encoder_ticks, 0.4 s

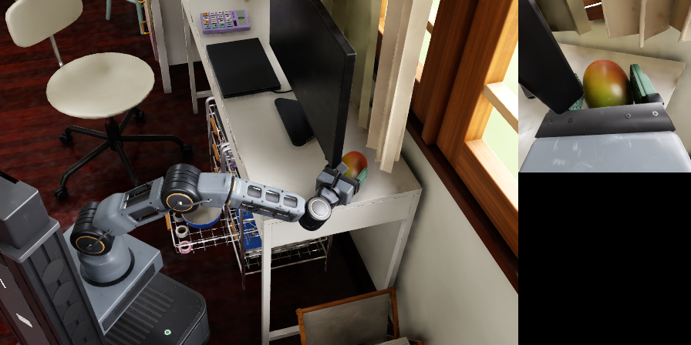R joints 64 49 60 103 62 69, 509 -542 814, 100 -8 4, -7 -100 -1, 73. Torso joints 133. Camera -553 -879 1911, 60 35 -71, 50 -86 0
2772,2600,2727,3222,2752,2828,73,133

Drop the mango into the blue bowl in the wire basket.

2784,2536,2839,3230,2791,2784,71,133
